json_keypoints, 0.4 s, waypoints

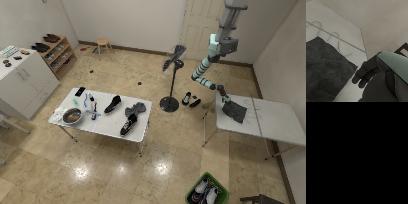R 120 309 182, 4 10 -99, 33 94 11, 38, tips 15 20 124, 23 73 125, 5 73 125, -11 40 66, -27 38 59. Base. Camera 1332 -313 1563, -58 -13 -80, -24 97 1
{"arm": {"points": [115.8, 296.9, 301.3, 110.6, 281.6, 178.9, 129.9, 336.3, 185.1], "thumb": [15.2, 20.0, 124.0], "index": [22.8, 73.2, 125.5], "middle": [5.0, 73.4, 125.4], "ring": [-11.3, 40.1, 65.6], "little": [-27.1, 37.8, 59.4]}, "base": [0.0, 0.0, 0.000]}

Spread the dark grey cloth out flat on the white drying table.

{"arm": {"points": [105.6, 366.4, 240.3, 110.4, 341.8, 119.3, 102.9, 400.7, 121.6], "thumb": [15.1, 20.1, 124.0], "index": [22.8, 73.4, 125.2], "ring": [-11.5, 40.3, 65.5], "little": [-27.4, 37.7, 59.5]}, "base": [0.0, 0.1, 0.000]}
